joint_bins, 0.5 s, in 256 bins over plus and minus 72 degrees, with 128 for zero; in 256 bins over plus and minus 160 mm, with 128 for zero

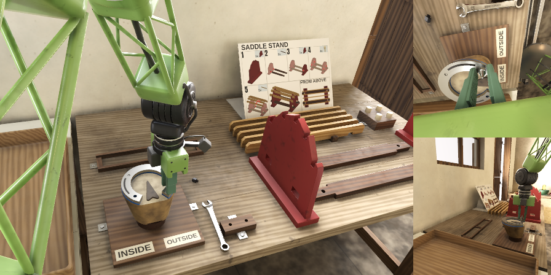R joints -3 28 119 0 33 -130, 711 34 127, 0 0 -100, -73 -68 0, 20. Torso joints 561. Base. Camera 173 -189 692, 79 21 -57, 30 -95 7

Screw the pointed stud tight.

128 128 128 128 128 127 0 128 128 128 128
